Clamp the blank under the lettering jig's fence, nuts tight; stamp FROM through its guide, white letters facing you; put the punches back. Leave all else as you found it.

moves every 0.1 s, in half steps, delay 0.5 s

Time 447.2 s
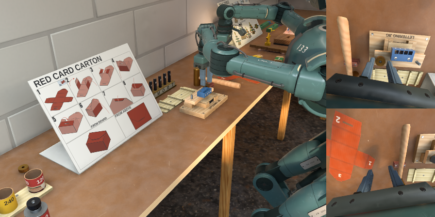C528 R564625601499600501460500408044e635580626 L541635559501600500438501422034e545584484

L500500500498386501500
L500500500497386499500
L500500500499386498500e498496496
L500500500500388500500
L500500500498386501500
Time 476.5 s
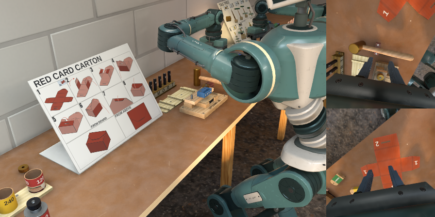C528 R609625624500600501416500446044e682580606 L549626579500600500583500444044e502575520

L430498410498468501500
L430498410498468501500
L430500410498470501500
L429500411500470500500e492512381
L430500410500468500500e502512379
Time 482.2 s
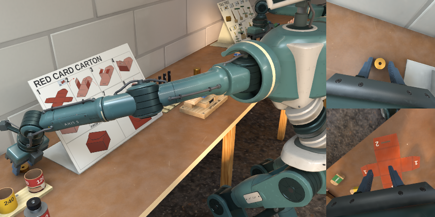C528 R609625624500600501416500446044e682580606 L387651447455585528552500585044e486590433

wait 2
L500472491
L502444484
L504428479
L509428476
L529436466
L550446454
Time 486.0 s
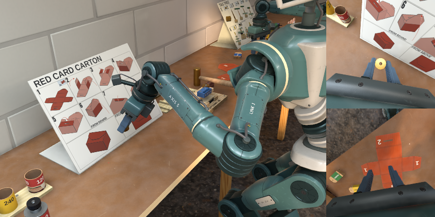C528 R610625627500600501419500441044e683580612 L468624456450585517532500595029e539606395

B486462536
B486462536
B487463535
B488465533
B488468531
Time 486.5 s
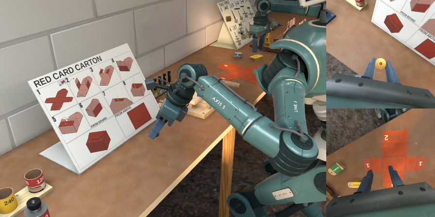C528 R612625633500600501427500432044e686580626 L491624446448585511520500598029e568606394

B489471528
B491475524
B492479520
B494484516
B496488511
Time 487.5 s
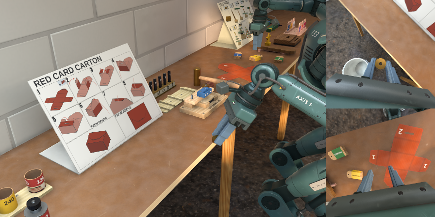C528 R614625644499600501442500419044e688580653 L534624436447585500500500600029e622606401

hold
R475500474500488500500 L497500532500496500500
R450502445500476500500 L492500567500490500500
R430504426500468500500 L487502591500486500500
R425504419500466500500 L489502599500486500500
R424502415498464501500e400482485 L488500603500486500500
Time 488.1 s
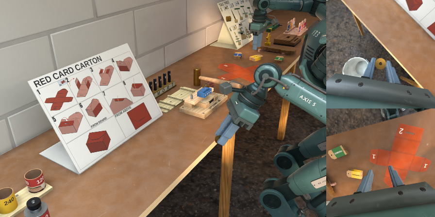C528 R614625644499600501443500418044e688580655 L535624436447585499499500600029e624606402

R421502414498464501500e399484479 L487500606501484502500
R421502414500464500500e398486470 L487500606503484501500
R424504415500464500500e399492463 L488500603502484499500
R422502416498462501500e402492455 L488500603502484499500
R422502416498462501500 L489500605501484502500
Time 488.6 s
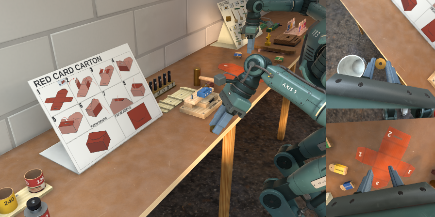C528 R601625630499600501461501408044e672578654 L533624453448585494490501600029e610599402

R422502416498464501500 L489502605501484502500
R425502417500466500500 L489502605502486499500e417454604
R432502425501468502500 L489500605502486499500
R445502439499474503500 L489498605501486502500
R468500466498484501500 L490500607500484500500
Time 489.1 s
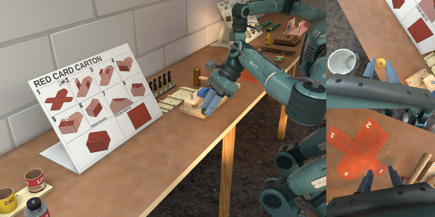C528 R580626608500600500493500400044e645574645 L530624480449585487476501597029e578585416

R486500489 L489500605500484500500
L490504602503486501500
L491508595501488502500e482494604
L492516571500490500500e491498578
L496526541500494500500
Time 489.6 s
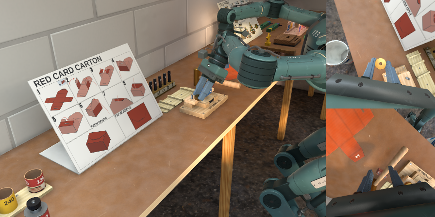C528 R562626587500600500523500403044e624575630 L527625508451585479462500593029e556575444

L498532516
L499530507
L499518503
hold
L500500500
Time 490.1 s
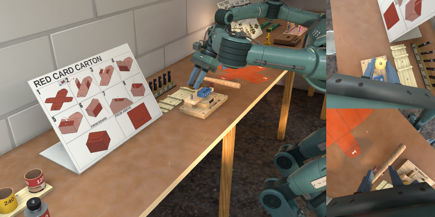C528 R560627586500600500526500403044e622575628 L524627533454585473450501587029e549573473

hold
hold
L500502500
L498504501
L498508501
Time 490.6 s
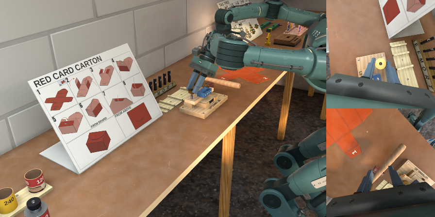C528 R560626586500600500526500403044e622575628 L524633535454585473449500586029e548576476

L498510501
L498510501
L500508500
L501508502
L500512500
L500510500
L500508500
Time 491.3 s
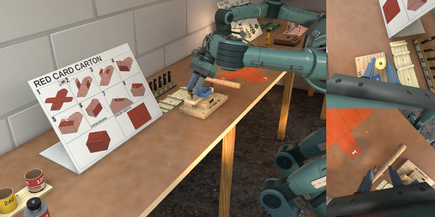C528 R560626586500600500526500403044e622575628 L523634536454585473449500586029e548577476

L500506500
L500504500
hold
hold
R500500500500458500496 L500502500500500500510
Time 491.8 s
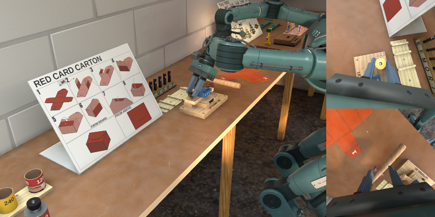C528 R560626586500600500526500403044e622575628 L523637536454585473449500586029e548578476

R500500500500416500500e500500500 L500502500501500497506
R500500500500398500500 L500500500508500488500
R500500500500396500500 L500496500514500477500
R500500500500398500500 L500496500518500470500
R500500500500398500500e501506502 L500496500519498468500
R500500500500396500500 L503494501521500467500
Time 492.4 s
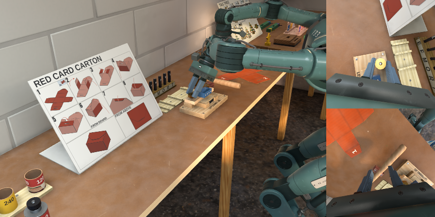C528 R560626586500600500536500407040e622576628 L523637536454585473449500586031e548578476

R500500500500396500500 L503492501520500465500
R500500500500396500500e500502500 L503494501520500465500
R500500500500396500500 L503494501520494470500
R500500500500396500500 L500494500514464483500e502500488
R500500500500404500500 L500498500506432493500
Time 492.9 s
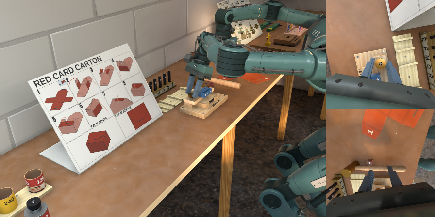C528 R560626586500600500596500473040e622577628 L524637536473595484449500586035e548580470

R500500500500438500500 L500500500502416499500
R500500500 L500502500500414500500
R500500500 L500500500500414500500e500496500
L500502500500420500500
L500510500500448500500
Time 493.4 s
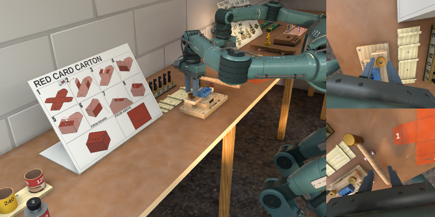C528 R560626586500600500578500563040e622579628 L524635536499600500441500581035e549582465

L500520500
L500516500
L500506500500500500500
hold
hold
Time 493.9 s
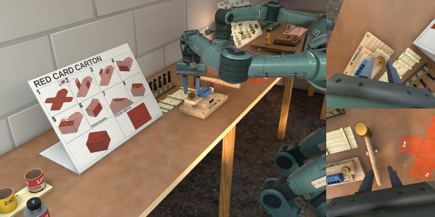C528 R560626586500600500558500581040e622579628 L524635536500600501401500517035e549582464

R497504499507500510500 L500500500500544500490
R494510496512500519500 L500500500500590500500e500500500
R493512494517500525500 L500500500500610500500
R493514494519500529500 L500500500500610500500
R491514495522500530500 L500500500500612500500e501496502
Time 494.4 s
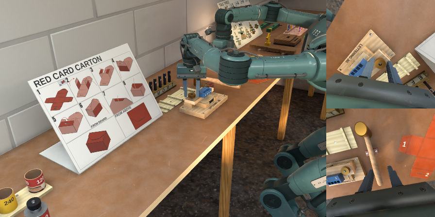C528 R560626586500600500558500581040e622579628 L524638536500600501400500508035e549583464

R491514495522500530500e502492499 L500500500500612500500
R491512493521500528500e498488495 L500500500500612500500
R493508494521500528500 L501500497501612502500
R493512494521500528500 L501500497500610500500
R492510492520500531500 L501500497500610500500
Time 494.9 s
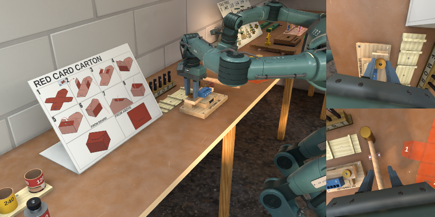C528 R559629585480597514558501581040e623578630 L524638536500600500438500578028e548584465

R494510492520500531500 L501500497500610500500
R495510493521500528500 L501500497500612500500
R495514493517498523500 L500500496500612500500e500496500
R496516495512500517500 L500500496500610500500
R498512496507500510500 L500500496500610500500
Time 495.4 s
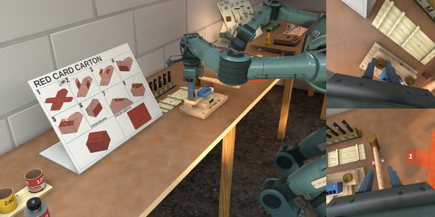C528 R557633584456584532559500581040e622577628 L524638537500600500533500594028e548584465

L500500496498610501500
L498500496498612501500
L498500495498612501500e500496500
L498500495498610501500
L498500495498610501500
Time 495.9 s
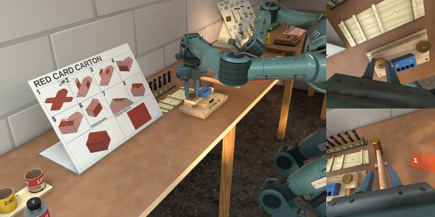C528 R555636582440567543558500581040e619578624 L524638537500600501598500522028e548584465

L498500495500610500500
L496500495500610500500e500496500
L497500497498610501500
L497500497501610502500
L497500497501610502500
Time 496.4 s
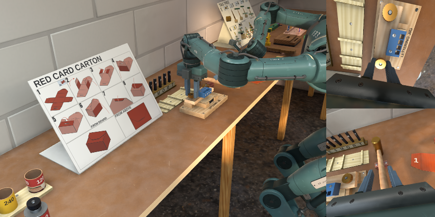C528 R555636582439567543558500581040e618579624 L524638537500600501570500429028e548585465

L497500497500604500500
L497500497500566500500
hold
hold
hold
